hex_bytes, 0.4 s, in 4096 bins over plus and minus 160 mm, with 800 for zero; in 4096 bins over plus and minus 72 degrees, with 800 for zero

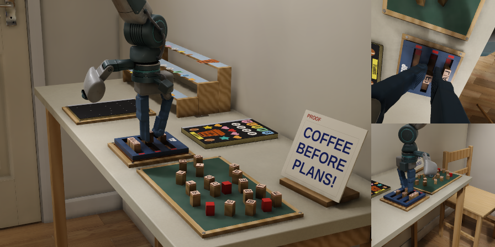R -89 459 1380, 0 100 0, -91 0 -41, 15. Camera 502, 0 30 95, 100 0 0

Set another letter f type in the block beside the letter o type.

8007FC87F800800800E0D
